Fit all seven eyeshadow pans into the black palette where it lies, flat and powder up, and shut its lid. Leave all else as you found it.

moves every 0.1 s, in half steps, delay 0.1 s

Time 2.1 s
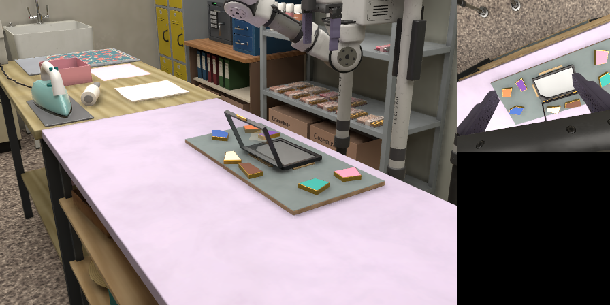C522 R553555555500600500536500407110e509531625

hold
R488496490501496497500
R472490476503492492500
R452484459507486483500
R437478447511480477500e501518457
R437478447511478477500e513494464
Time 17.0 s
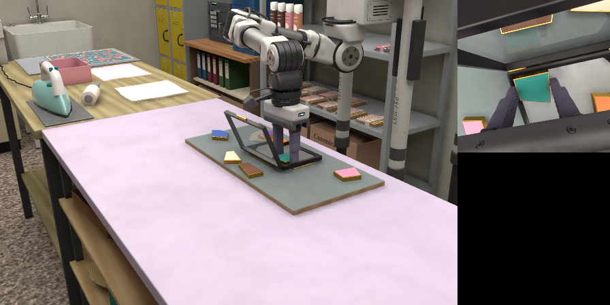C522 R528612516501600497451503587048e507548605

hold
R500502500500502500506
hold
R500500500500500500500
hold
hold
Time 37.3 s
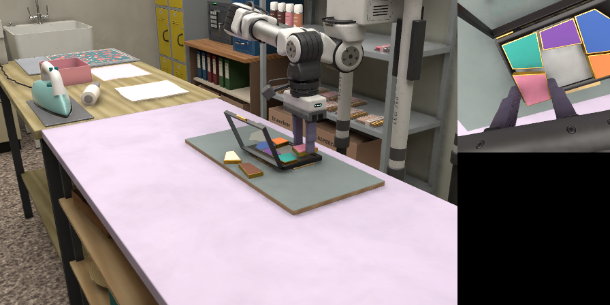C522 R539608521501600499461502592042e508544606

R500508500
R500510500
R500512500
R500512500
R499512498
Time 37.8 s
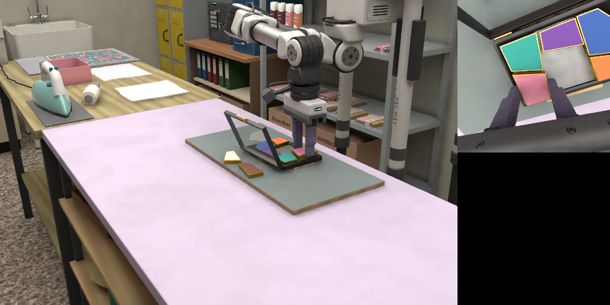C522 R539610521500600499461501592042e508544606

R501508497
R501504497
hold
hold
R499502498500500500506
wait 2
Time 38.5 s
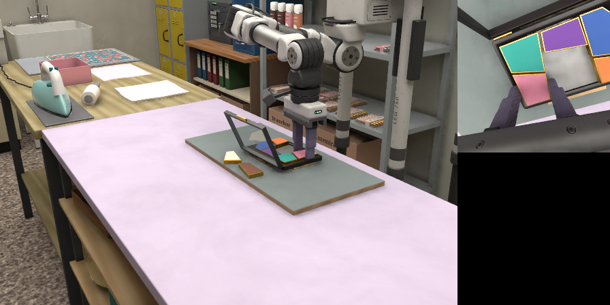C522 R539611520500600499461501592042e508545605

hold
hold
hold
R500494500
R501484502
R494464501500502500507e496502506
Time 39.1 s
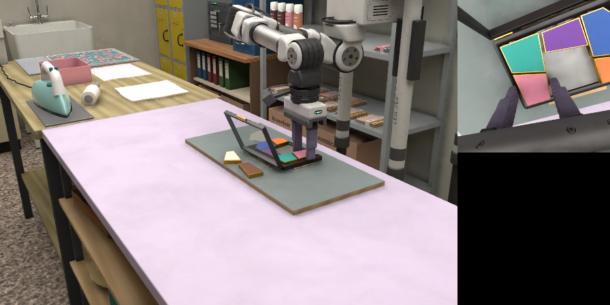C522 R539611520500600499461501592048e508545605

R484444499500504500500e494510505
R465426493500514500500e500496504
R446412483500526500500e511474499
R432406472500540500500
R422416461502550499500
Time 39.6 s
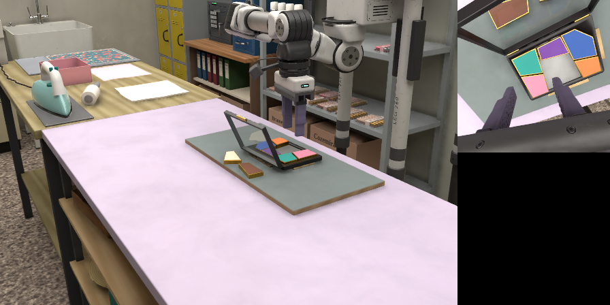C522 R530594518500600499474501596055e509543606

R416432453502558499500
R411452444502564499500
R409474441502568499500
R411502440502572499500
R423528450500568500500
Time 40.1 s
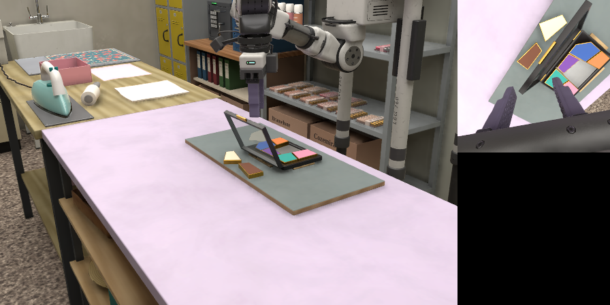C522 R508580505501600500528500596055e517539595

R439548464500560500500
R466550481501544502500
R496542500501524502500
R521520514499510503500
R537500524
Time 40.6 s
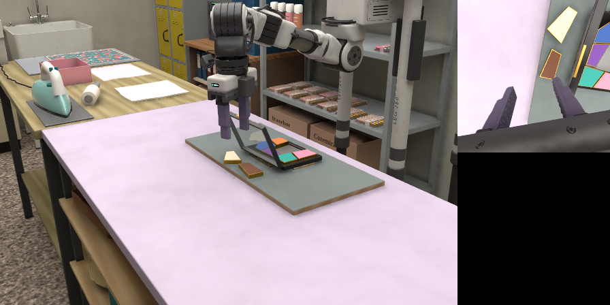C522 R499590500500600500562500578055e520545586

R546486528
R553484529
R551488530
R549494529
R536498522
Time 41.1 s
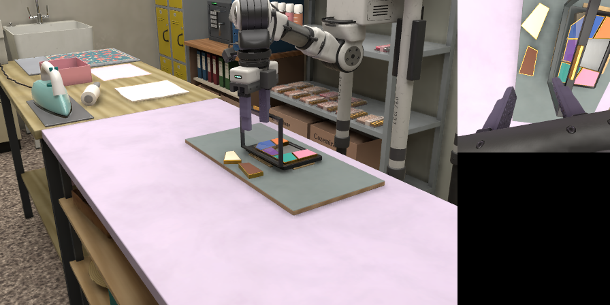C522 R511587507500600499563501578055e515540596

R519500511
hold
hold
R481512489500506500500
R464528478500518500500
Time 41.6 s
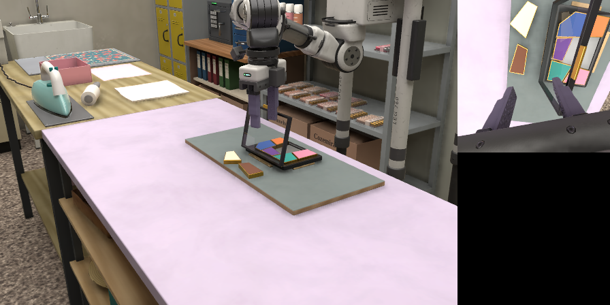C522 R515587509500600499563500578055e514538599

R462560474502540499500
R475584477502554499500
R486588487500550500500
R492574493500534500500
R496544497500516500500
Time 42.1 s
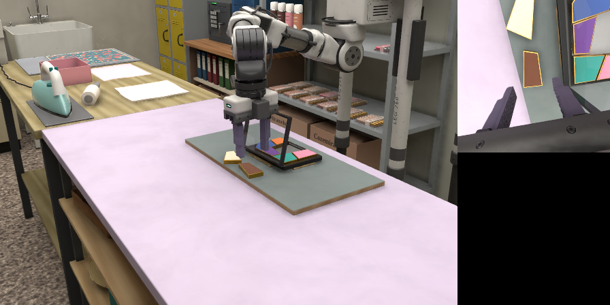C522 R508604504500600500586500551055e514545594

hold
hold
hold
R498508501498500501489
R498518501
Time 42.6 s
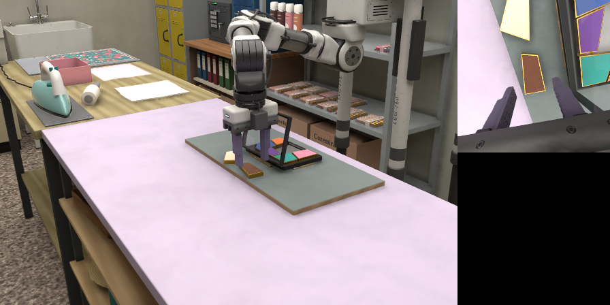C522 R507608504500600500588500548055e513548594

R498524501501500502500
R500522500
R500518500
R500510500
R500504500
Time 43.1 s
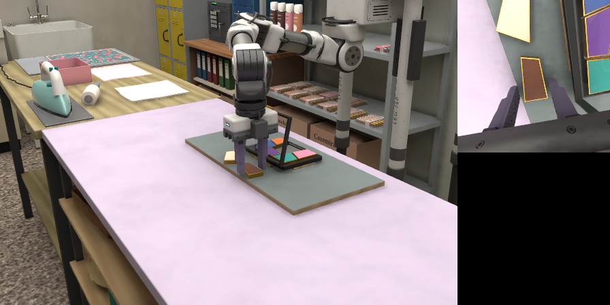C522 R507613504499600500588501548044e513550594

hold
R500500500500500500488
hold
hold
hold
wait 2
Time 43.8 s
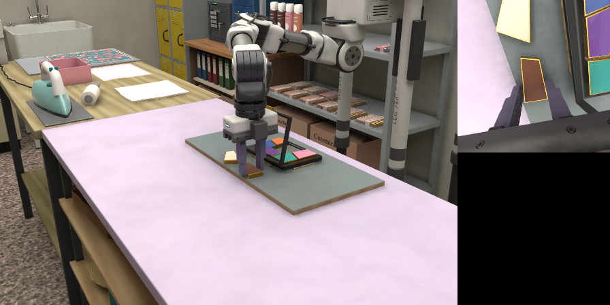C522 R507613504499600500588501548034e513550594

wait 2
R501474502500490500500
R500446504500476500500
R502420508500452500500
R506414512500428500500
R511412517498414501500
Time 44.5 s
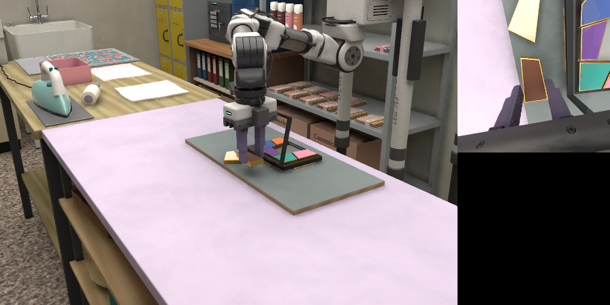C522 R507604505499600500579501562034e513546595

R514418520498408501500
R518424522500406500500
R523432524500404500500
R527440527500404500500
R529448530500404500500
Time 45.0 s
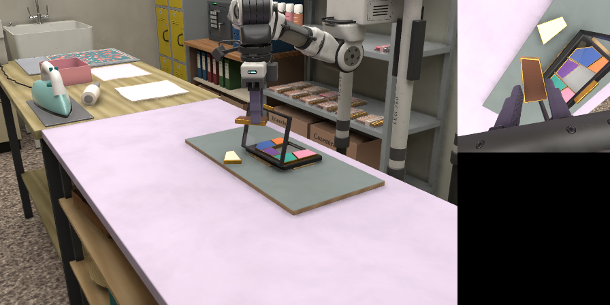C522 R511584509500600499510501599034e514539599

R533458530500402500500
R533466530500402500500
R535478534498402501500
R536488535498404501500
R537500537501404502500e481520523
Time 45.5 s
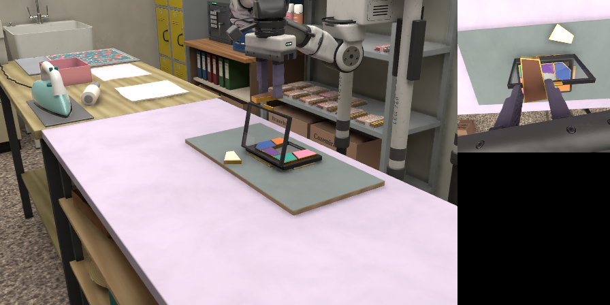C522 R520573517500600500431500573034e512537605

R537512537501404502500
R535532538500404500500
R532546540500404500500
R529566539500408500500
R524584537500412500500e474544533
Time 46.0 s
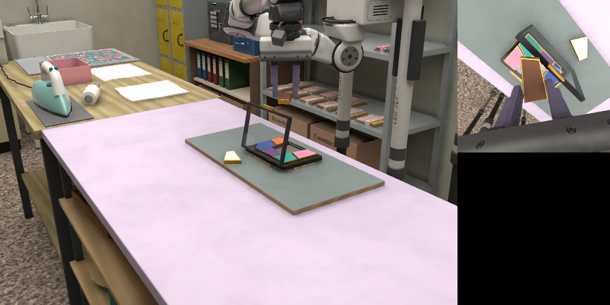C522 R529579527499600500400499496034e506544611

R515602535500422500500e477538539
R509608531500434500500e478544536
R502596521499456498500
R497574513499476498500
R498540505
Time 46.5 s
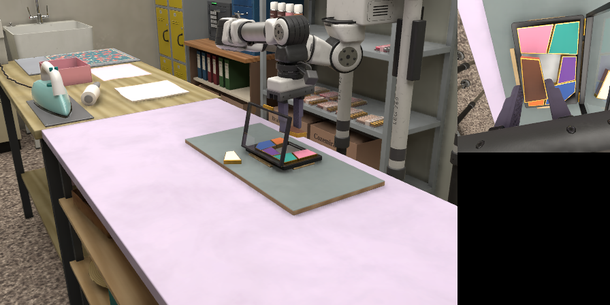C522 R533603535500600499421499438034e500556619

R498514501500498500500
hold
hold
hold
R500502500501500502500
R502506499
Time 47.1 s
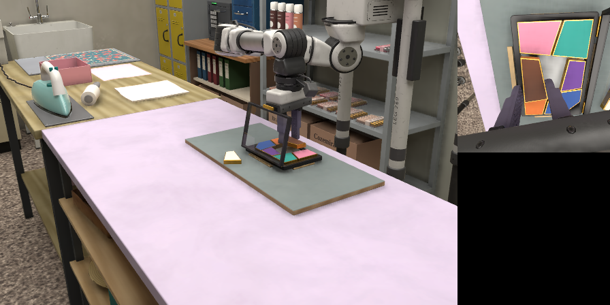C522 R532608536500600499424500435034e500559620

R502508499
R500510500
R500512500
R500512500
R501510502
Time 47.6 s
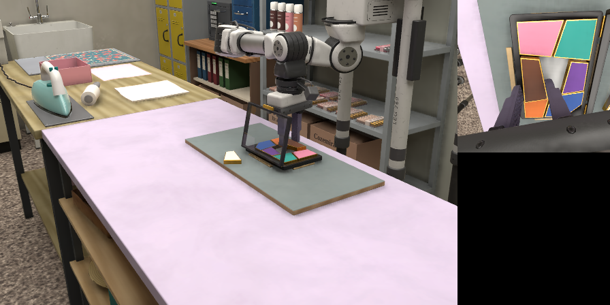C522 R533610536499600500424499435034e500559619

R502508504
R502506504
hold
hold
R500502500500500500506
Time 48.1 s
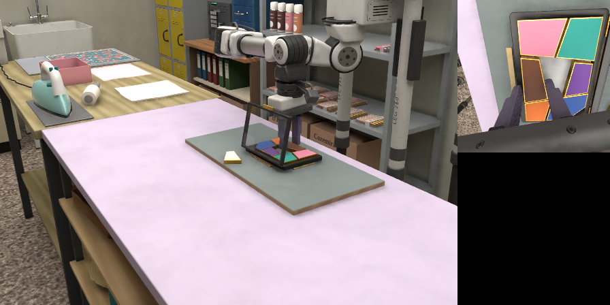C522 R533612536500600499424499435034e499560620

hold
hold
hold
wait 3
R500492500
R501480502500500500520
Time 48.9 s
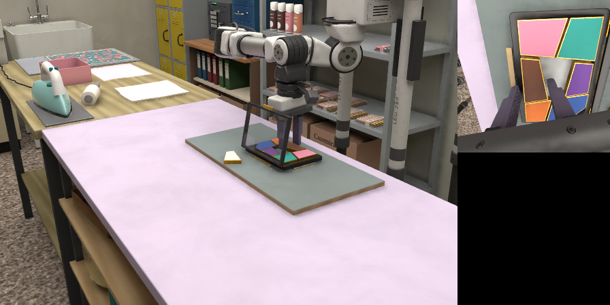C522 R533612536500600499424499435040e499560620

R500456504
R502432508500502500500
R495406512500506500500
R484386513501510502500
R463380507501516502500
